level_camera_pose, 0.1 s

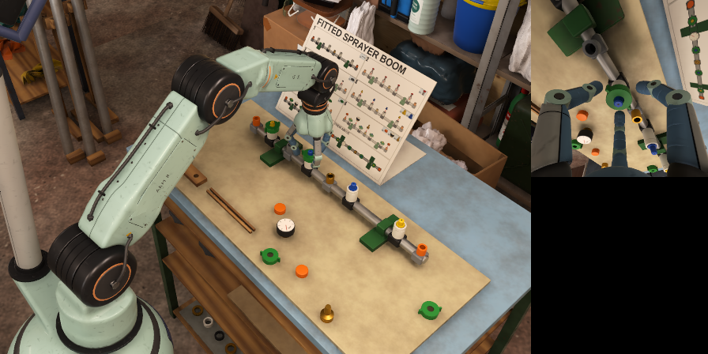R 118 1014 1087, 0 100 0, 94 0 -33, 55, tips 0 -36 147, 31 18 147, -31 18 147. Base. Camera 1104, 0 71 70, 100 0 0
R529753522500600500594500467055t500500500i500500500m500500500 B500500500

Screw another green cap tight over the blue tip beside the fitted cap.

R529753522500600500599500514056i500501500m499501500
